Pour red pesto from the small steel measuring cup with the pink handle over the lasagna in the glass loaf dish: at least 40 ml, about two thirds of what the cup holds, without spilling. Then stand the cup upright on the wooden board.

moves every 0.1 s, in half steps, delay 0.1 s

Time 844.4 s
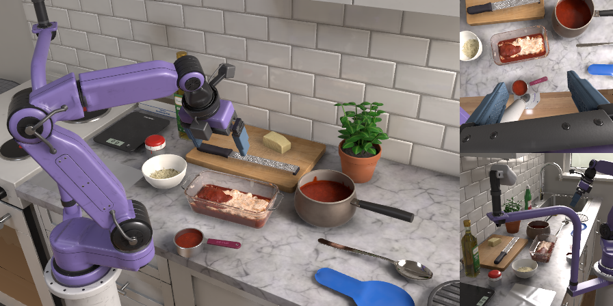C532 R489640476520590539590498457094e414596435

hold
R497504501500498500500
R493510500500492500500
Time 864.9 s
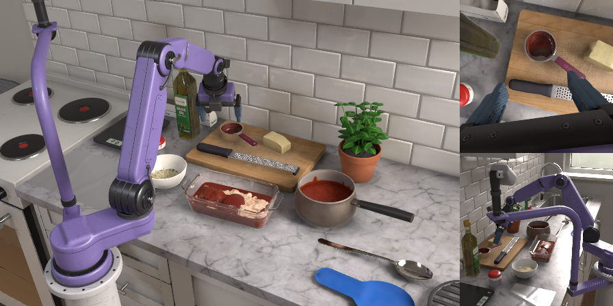C532 R486682582506592539599500486094e457601504

hold
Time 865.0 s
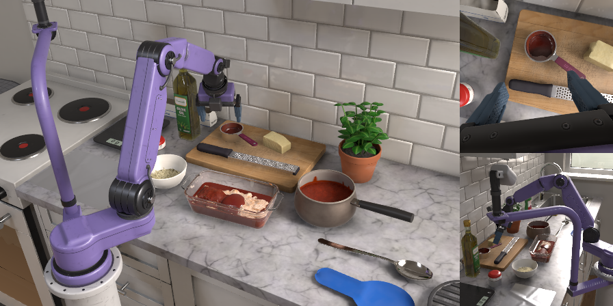C532 R486682582506592539599500486094e457601504

done
